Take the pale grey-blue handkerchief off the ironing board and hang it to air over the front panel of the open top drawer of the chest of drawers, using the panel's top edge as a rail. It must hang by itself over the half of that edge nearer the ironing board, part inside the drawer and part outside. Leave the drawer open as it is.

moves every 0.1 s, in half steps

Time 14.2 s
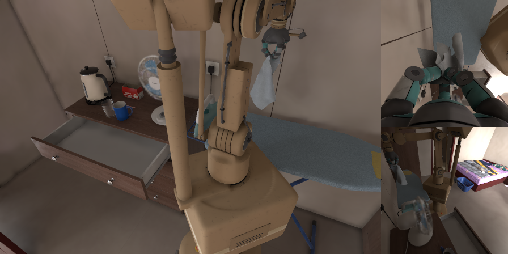C539 R586600495501600500419500441009t500481615i510506618m487507617e531536401

R457452527502492501500
R467462522500494500500
R473470517499496502500
R485484509
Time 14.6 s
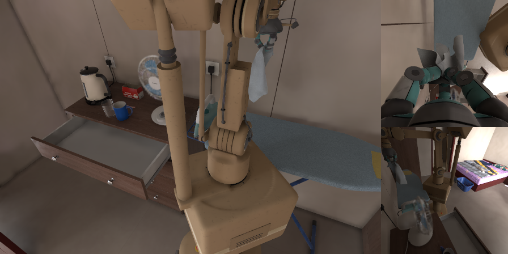C539 R579592499500600500422500438009t500481615i510506618m487507617e531536401

hold
hold
R500498500
hold
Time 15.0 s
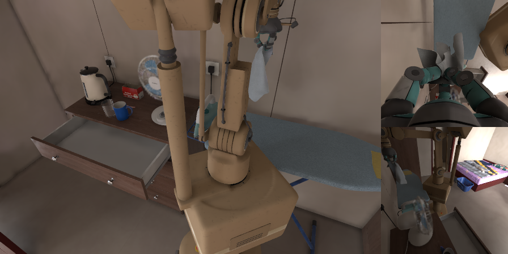C539 R579592499500600500422500438009t500481615i510506618m487507617e531536401

hold
hold
hold
hold
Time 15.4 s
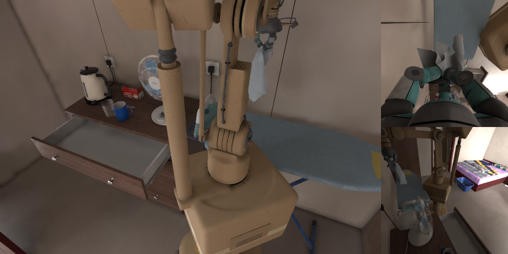C539 R579592499500600500422500438009t500481615i510506618m487507617e531536401

hold
hold
hold
hold
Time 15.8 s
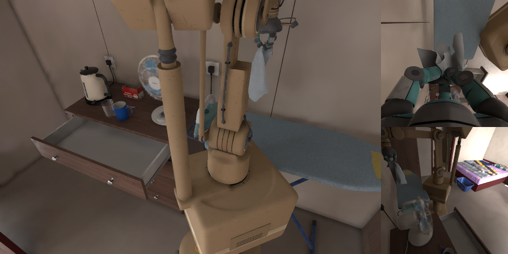C539 R579592499500600500422500438009t500481615i510506618m487507617e531536401

hold
hold
hold
hold
